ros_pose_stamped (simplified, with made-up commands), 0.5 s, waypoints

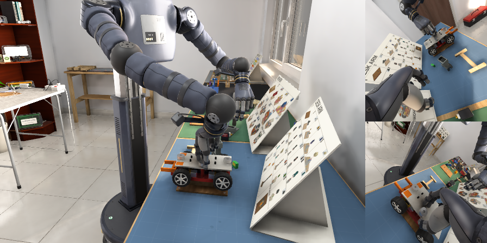R 559 -175 855, 0 2 -100, -81 59 1, 37, tips 15 21 124, 24 73 125, 7 73 125, -10 40 66, -21 39 60. L 449 169 895, 0 0 -100, -67 74 0, 37, tips 14 -20 125, 23 -73 125, 7 -73 125, -10 -40 66, -21 -39 59. Base. Camera 995 -687 1216, -68 66 -33, 70 72 0
right_pose: {position: {x: 0.5589, y: -0.1751, z: 0.8555}, orientation: {x: -0.455, y: 0.890, z: 0.007, w: 0.003}}
right_gripper: {position: 0.0372}
right_thumb: {thumb_x: 0.0145, thumb_y: 0.0207, thumb_z: 0.1241}
right_index: {index_x: 0.0235, index_y: 0.0727, index_z: 0.1253}
right_middle: {middle_x: 0.0065, middle_y: 0.0731, middle_z: 0.1252}
right_ring: {ring_x: -0.0096, ring_y: 0.0404, ring_z: 0.0659}
right_little: {little_x: -0.0213, little_y: 0.0387, little_z: 0.0596}
left_pose: {position: {x: 0.4493, y: 0.1691, z: 0.8950}, orientation: {x: -0.357, y: 0.934, z: 0.000, w: 0.001}}
left_gripper: {position: 0.0373}
left_thumb: {thumb_x: 0.0144, thumb_y: -0.0203, thumb_z: 0.1245}
left_index: {index_x: 0.0234, index_y: -0.0726, index_z: 0.1253}
left_middle: {middle_x: 0.0066, middle_y: -0.0726, middle_z: 0.1251}
left_ring: {ring_x: -0.0096, ring_y: -0.0401, ring_z: 0.0656}
left_little: {little_x: -0.0214, little_y: -0.0389, little_z: 0.0595}
base: {forward: 0.0000, left: 0.0000, turn_left: 0.000}

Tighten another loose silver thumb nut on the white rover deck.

right_pose: {position: {x: 0.5603, y: -0.1765, z: 0.8535}, orientation: {x: -0.505, y: 0.863, z: -0.001, w: 0.000}}
right_gripper: {position: 0.0363}
right_thumb: {thumb_x: 0.0146, thumb_y: 0.0205, thumb_z: 0.1241}
right_middle: {middle_x: 0.0065, middle_y: 0.0736, middle_z: 0.1251}
right_ring: {ring_x: -0.0096, ring_y: 0.0404, ring_z: 0.0661}
right_little: {little_x: -0.0207, little_y: 0.0395, little_z: 0.0588}
left_pose: {position: {x: 0.4485, y: 0.1689, z: 0.8943}, orientation: {x: -0.357, y: 0.934, z: 0.000, w: 0.001}}
left_gripper: {position: 0.0367}
left_thumb: {thumb_x: 0.0145, thumb_y: -0.0203, thumb_z: 0.1245}
left_index: {index_x: 0.0243, index_y: -0.0730, index_z: 0.1253}
left_ring: {ring_x: -0.0096, ring_y: -0.0402, ring_z: 0.0657}
left_little: {little_x: -0.0212, little_y: -0.0389, little_z: 0.0595}
base: {forward: 0.0000, left: -0.0001, turn_left: 0.000}
